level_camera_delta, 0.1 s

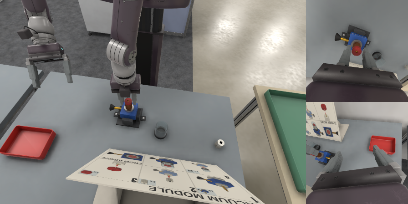R -318 424 369, 21 61 -77, -96 0 -26, 94. L -66 499 356, 1 100 1, 100 -1 0, 37. Base. Camera 1449, 5 82 58, 100 -6 0

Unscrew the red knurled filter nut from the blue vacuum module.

R500500500500500500500 L500500500500556500500 B500500500
